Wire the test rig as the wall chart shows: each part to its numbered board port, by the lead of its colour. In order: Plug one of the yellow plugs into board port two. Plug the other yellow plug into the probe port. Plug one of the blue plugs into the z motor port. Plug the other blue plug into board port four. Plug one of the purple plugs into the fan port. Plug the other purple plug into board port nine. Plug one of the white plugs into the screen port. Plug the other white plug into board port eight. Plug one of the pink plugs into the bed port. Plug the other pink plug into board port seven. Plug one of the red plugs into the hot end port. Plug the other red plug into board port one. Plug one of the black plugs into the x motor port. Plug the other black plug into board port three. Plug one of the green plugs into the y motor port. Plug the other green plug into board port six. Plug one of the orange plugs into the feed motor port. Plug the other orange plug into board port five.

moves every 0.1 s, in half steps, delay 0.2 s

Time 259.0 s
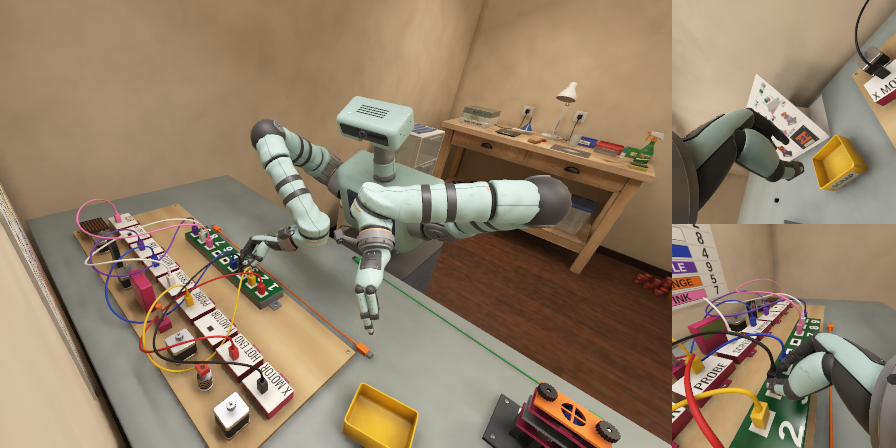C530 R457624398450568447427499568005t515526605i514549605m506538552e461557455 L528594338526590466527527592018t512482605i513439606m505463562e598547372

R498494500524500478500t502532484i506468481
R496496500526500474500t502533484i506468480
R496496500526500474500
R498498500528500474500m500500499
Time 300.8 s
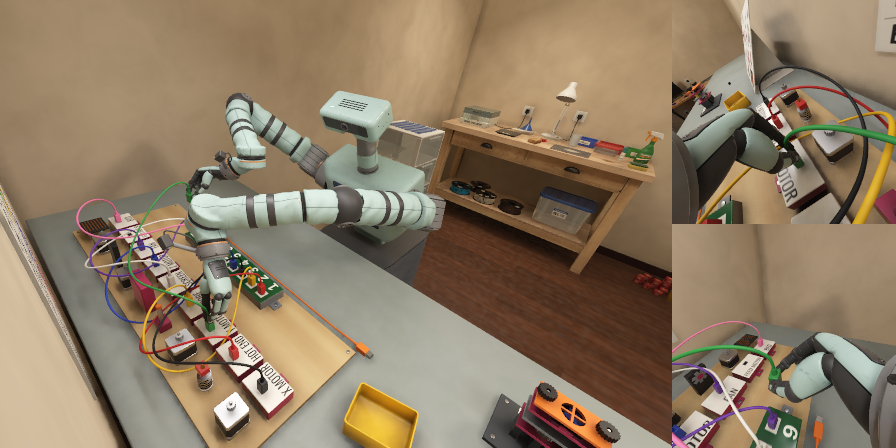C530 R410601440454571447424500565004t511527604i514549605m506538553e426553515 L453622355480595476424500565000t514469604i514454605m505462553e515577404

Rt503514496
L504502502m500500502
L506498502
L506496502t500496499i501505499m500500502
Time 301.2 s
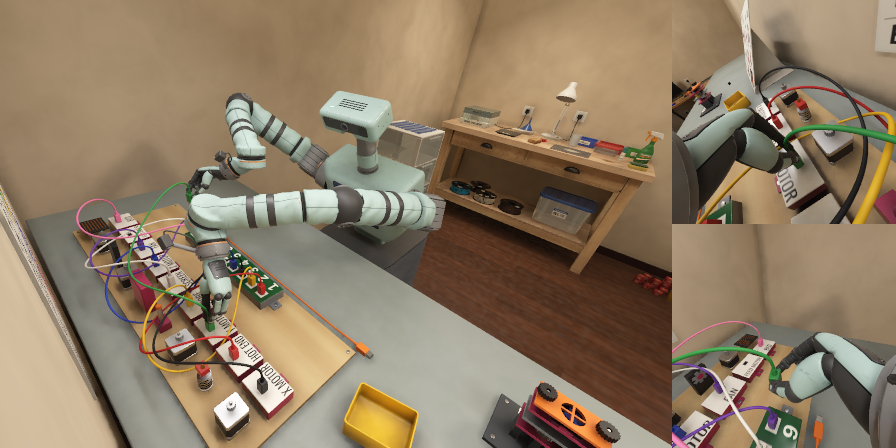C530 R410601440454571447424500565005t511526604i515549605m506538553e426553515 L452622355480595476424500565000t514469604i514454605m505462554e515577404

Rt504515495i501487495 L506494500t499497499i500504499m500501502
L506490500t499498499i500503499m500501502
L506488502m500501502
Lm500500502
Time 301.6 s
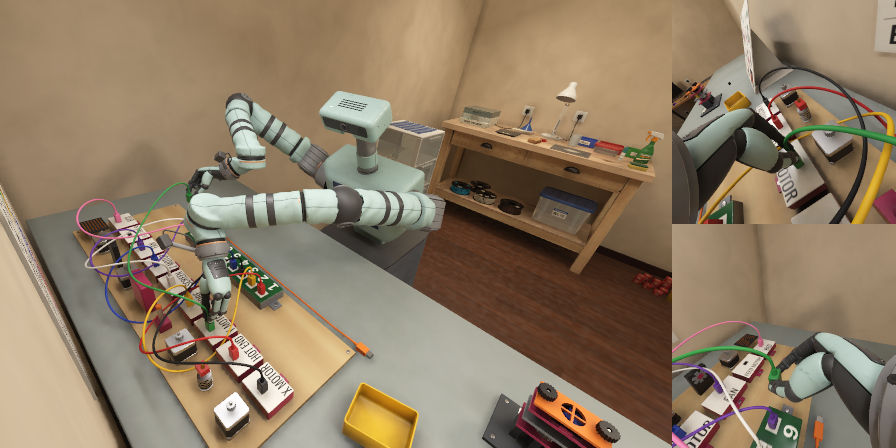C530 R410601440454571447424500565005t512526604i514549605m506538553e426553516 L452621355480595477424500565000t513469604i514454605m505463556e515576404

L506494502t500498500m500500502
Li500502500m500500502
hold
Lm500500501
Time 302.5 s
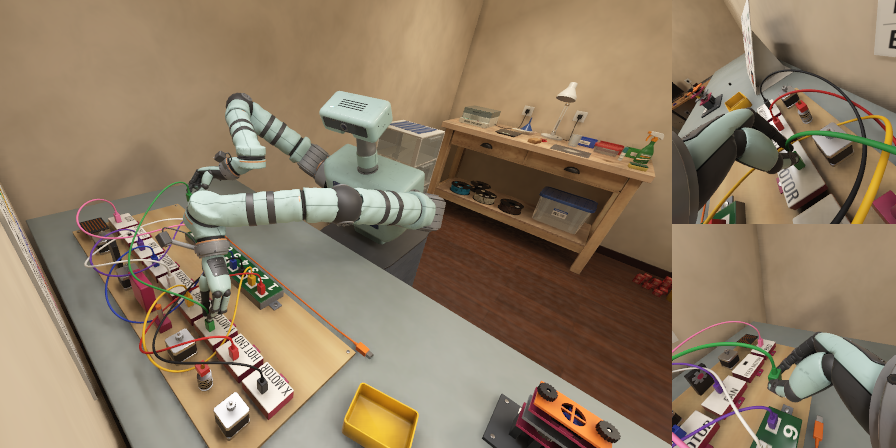C530 R410601440454571447424500565005t513526604i513550605m506538553e426553516 L452620355480595477424500565002t513472604i513451606m505464561e515576405

hold
hold
hold
hold
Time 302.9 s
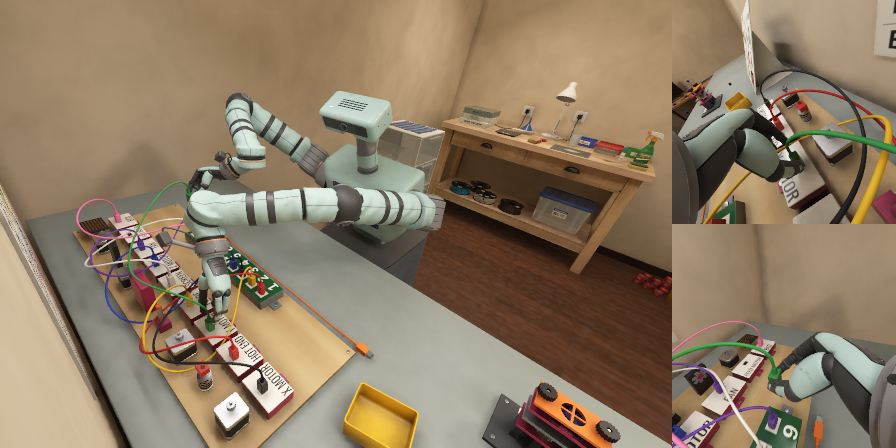C530 R410601440454571447424500565005t513526604i513550605m506538553e426553515 L452620355480595477424500565017t513482604i513440605m505464562e515576405

hold
L508496503
L510494505
R506498498 L517482513
R510498495 L526468524
R531502482 L538460527500504498500
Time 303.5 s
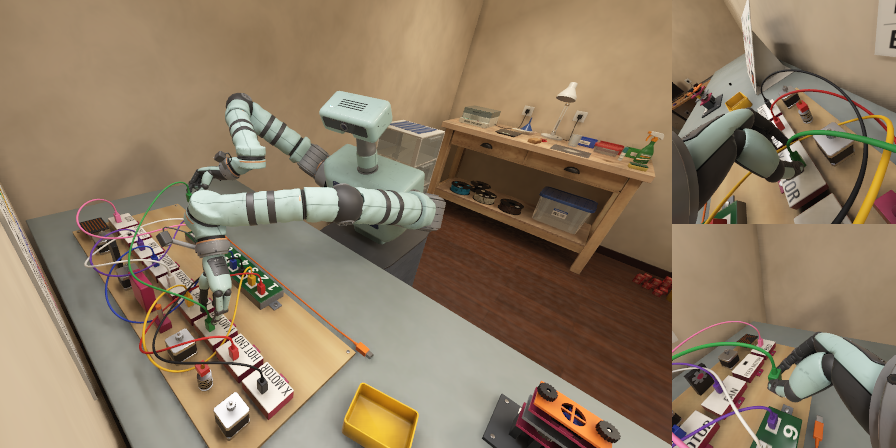C530 R410601440454571447424500565005t513526604i513550605m506538553e426553515 L453620356480595477424500565017t513482604i513440605m505464562e517573403

R561512464498502500500e519486431 L551456521499512492500e546450473
R582518449498504500500e532482404 L566460508499522482500
R592522440498504500500 L581468493498534474500
R586526440496504500500e545498397 L587470486496540470500
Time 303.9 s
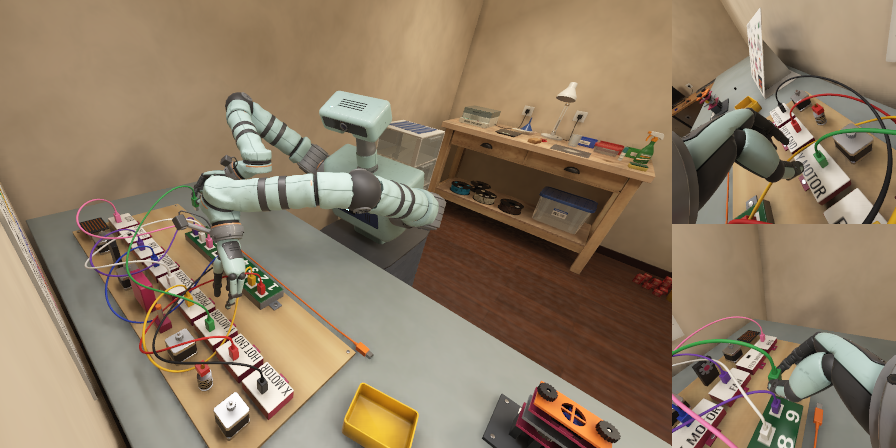C530 R419603435453570446425501566005t513526604i513550605m506538553e431550502 L462611361483596477429504570017t513482604i513440605m505464562e528560397

R572532445496504500500e544508407 L589470484496542466500
R543536459 L589470484496544464500
R510540471 L589470486498544466500
R493534484e502524472 L587470488496544466500
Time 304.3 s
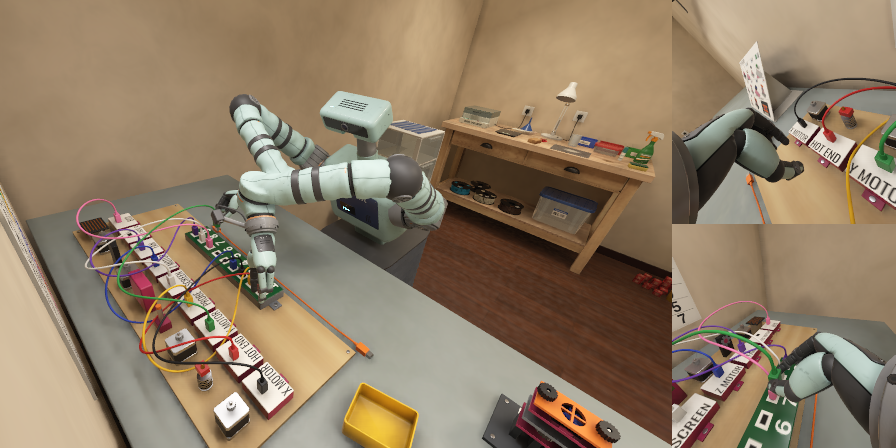C530 R436610422451569447427502569005t513526604i513550605m506538553e440551483 L481605358498597477457520588017t513482604i513440605m505464562e547548392

R492520493e505510484 L587472486496544466500
R496506498e503504492 L589472486496542466500e596496478
R500500500 L589472486496542466500e602518469
L577476489496536470500e590526474
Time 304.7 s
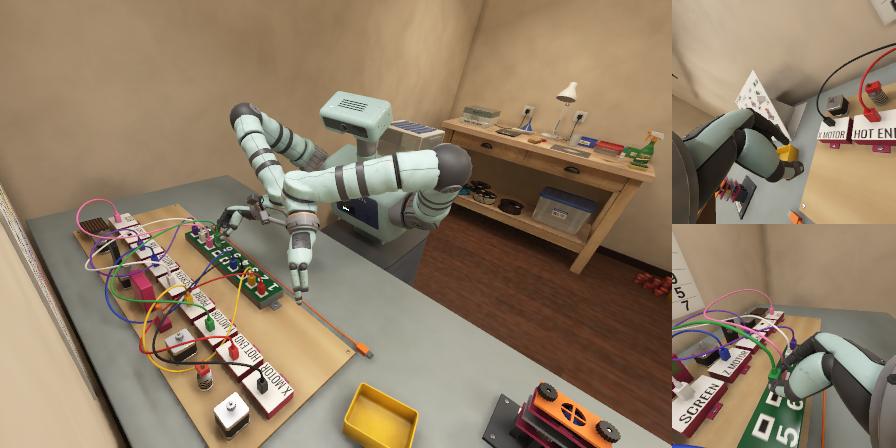C530 R436617418452569446427502569005t513526604i513550605m506538553e441553479 L503599354516594471500529596017t513482604i513440605m505464562e569543389

L557482492497528478500e567526482
L532486496499516486500e537516490
L512492501
L502496504500500498500
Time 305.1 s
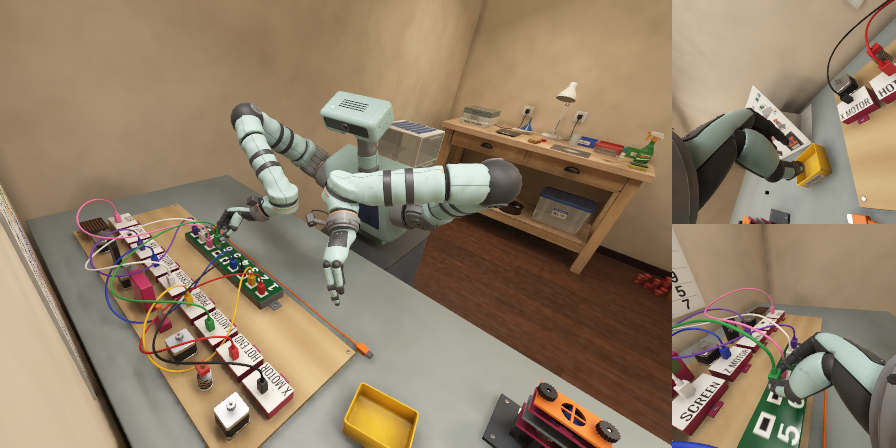C530 R436617418452569446427502568005t513526604i513550605m506538553e441553479 L517595352525590465526528592017t513482604i513440605m505464562e586547386

hold
hold
hold
L500496502
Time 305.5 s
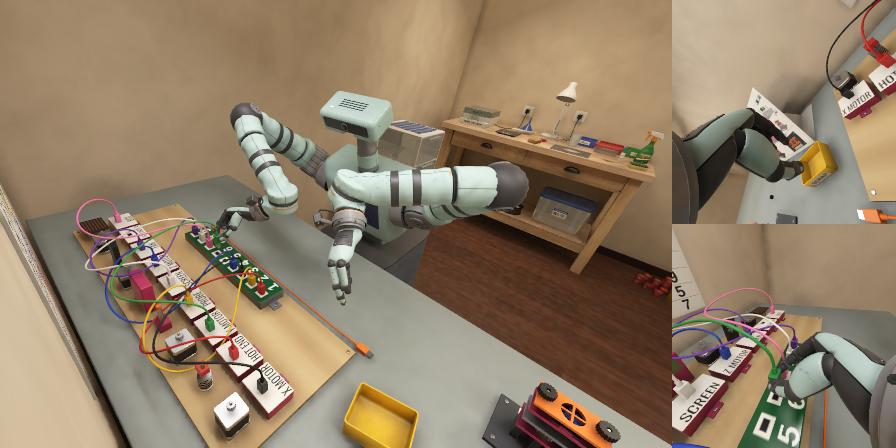C530 R436617418452569446427502568005t513526604i513550605m506538553e441553479 L517595352526590465527528592017t513482604i513440605m505464562e586547386

R498496504 L498494502
L496494504
R500498504
L500496502
hold
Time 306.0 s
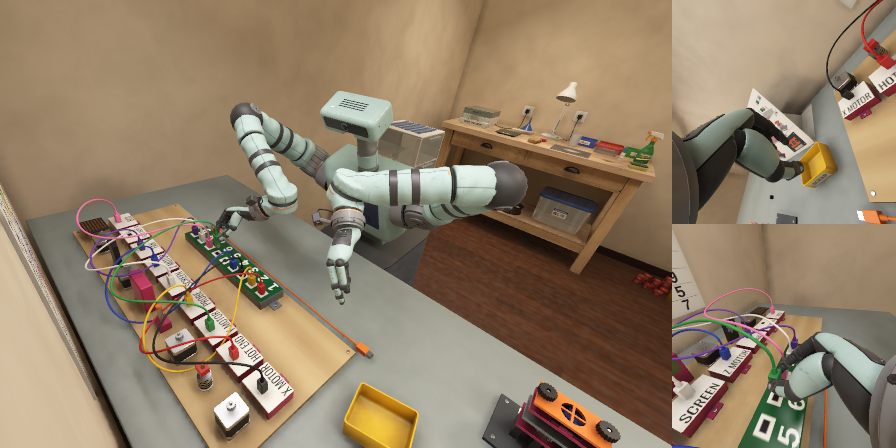C530 R435617418452569446427502568005t513526604i513550605m506538553e441553480 L516594352526590465527528592017t513482604i513440605m505464562e586547386

hold
R500500502500500502500
R498506502502500502500
R496510502502502502500
R496514500502502504500
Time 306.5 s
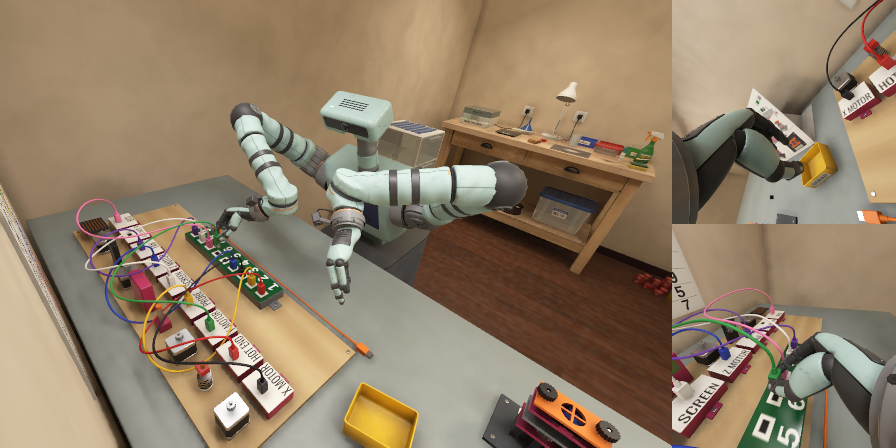C530 R435619418451569447427501569005t513526604i513550605m506538553e441554479 L516594352526590465527528592017t513482604i513440605m505464562e586547386

R498514500
R500512502
R502510504
R500508504500498500500
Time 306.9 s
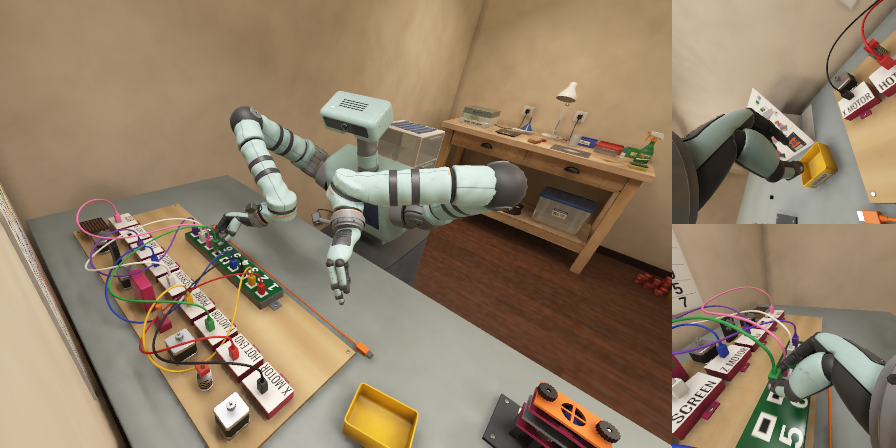C530 R434622418449569448428499569005t513526604i513550605m506538553e441556477 L516594352526590465527528592017t513482604i513440605m505464562e586547386

R500506502
R500506502
hold
hold
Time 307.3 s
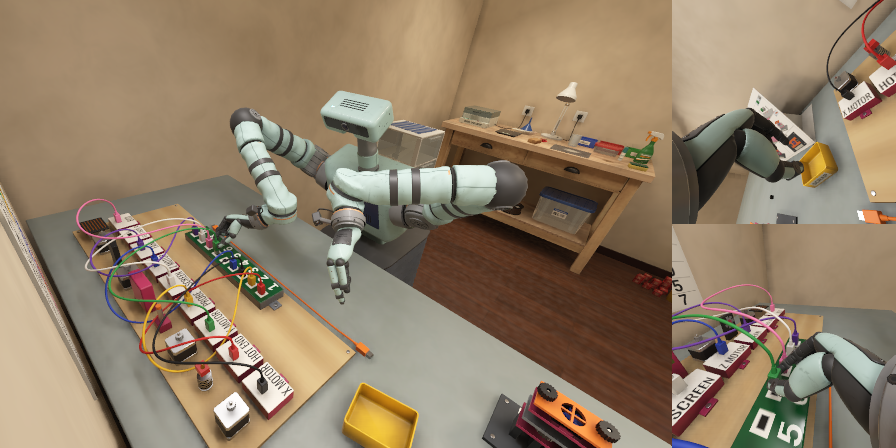C530 R435623418450568447427499568005t514527604i514549605m506538553e441556476 L516594352526590465526528592017t513482604i513440605m505464562e586547386

hold
hold
R498502502
R498500502
R498494502
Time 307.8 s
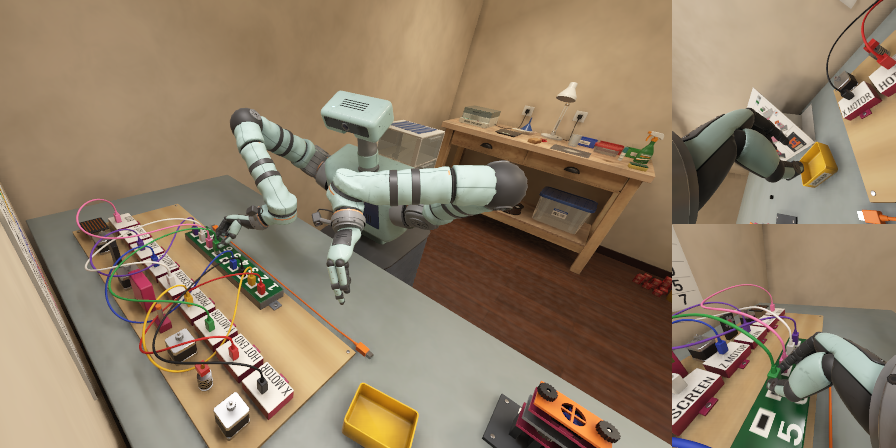C530 R435623418450569447427499568005t514526604i514549605m506538553e441557476 L516594352526590465527528592017t513482604i513440605m505464562e586547386

R498486502
R500476502
R502470502
R502474504
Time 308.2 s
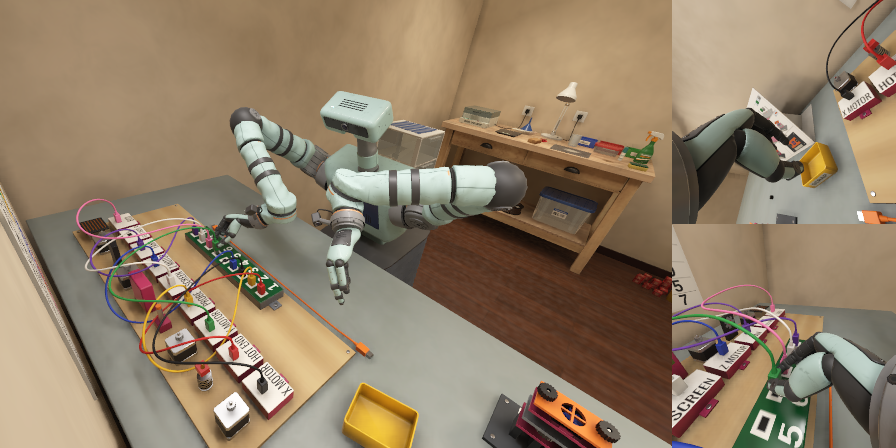C530 R434622418450569448427499568005t514527604i513550605m506538553e441555477 L516594352526590465527528592017t513482604i513440605m505464562e586547386

R500482504
R500490502
hold
hold
